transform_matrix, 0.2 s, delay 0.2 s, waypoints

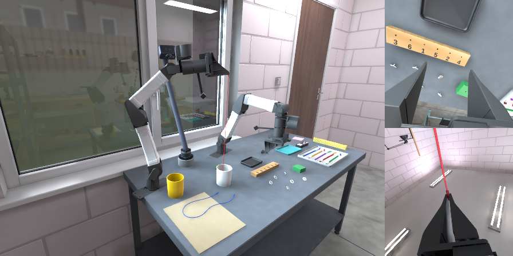R 294 -38 553, 69 71 12, -71 70 -4, 4. L 398 295 123, 0 1 -100, 6 100 1, 75. Camera 800 -818 562, -65 71 -27, 74 67 0
right matrix: 0.113 -0.713 0.692 0.294 0.052 0.700 0.713 -0.038 -0.992 -0.044 0.116 0.553; gripper: 0.004
left matrix: -0.998 0.057 -0.001 0.398 0.057 0.998 0.012 0.295 0.001 0.012 -1.000 0.123; gripper: 0.075

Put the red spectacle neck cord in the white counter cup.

right matrix: 0.101 -0.697 0.710 0.309 0.034 0.715 0.698 -0.050 -0.994 -0.046 0.096 0.539; gripper: 0.000
